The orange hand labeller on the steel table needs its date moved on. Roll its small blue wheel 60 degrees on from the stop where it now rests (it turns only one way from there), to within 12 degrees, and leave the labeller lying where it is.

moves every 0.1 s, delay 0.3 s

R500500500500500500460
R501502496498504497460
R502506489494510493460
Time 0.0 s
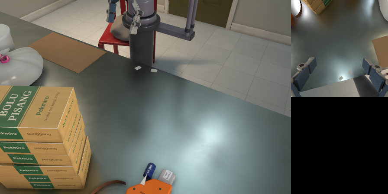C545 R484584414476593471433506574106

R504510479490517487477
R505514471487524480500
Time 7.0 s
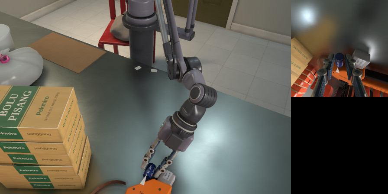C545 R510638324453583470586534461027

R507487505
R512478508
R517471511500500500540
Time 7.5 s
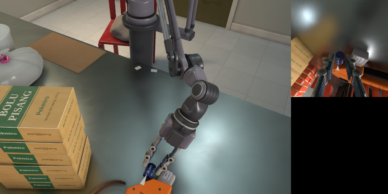C545 R511635325453583470586534461027

R514476509500500500529
R509484506
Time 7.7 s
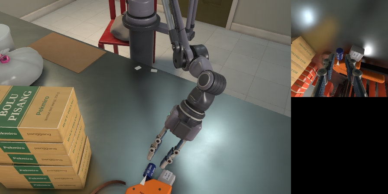C545 R515629327453583470586534462031

R504492502
hold
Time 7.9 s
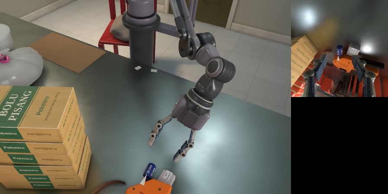C545 R519622330454583470586534462072

hold
hold
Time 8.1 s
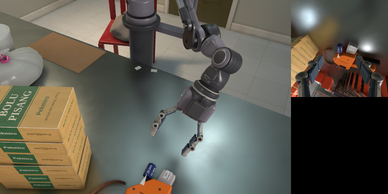C545 R521618331453583470586534461080

hold
hold
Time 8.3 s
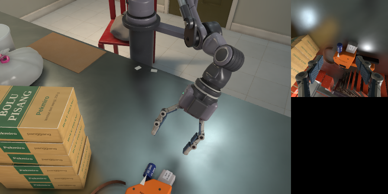C545 R521617331453583470586534461080

hold
hold
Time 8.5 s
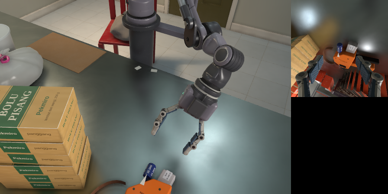C545 R521617331453583470586534461080

hold
hold
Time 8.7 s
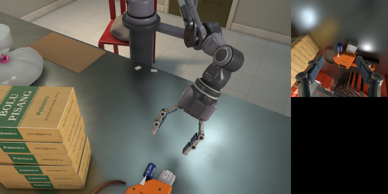C545 R521617331453583470586534461080

hold
hold
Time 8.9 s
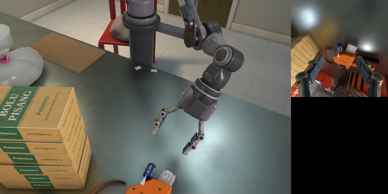C545 R521617331453583470586534461080

done
